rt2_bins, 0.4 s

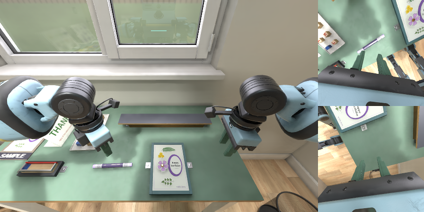R 440 -223 142, 0 0 -100, 100 -9 0, 36. L 438 181 139, 1 -1 -100, -70 -71 0, 36. Base. Camera 224 0 500, 77 0 -64, 0 -100 0

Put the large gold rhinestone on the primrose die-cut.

0 128 128 128 128 128 128 172 128 139 131 128 128 128 172 128 128 128
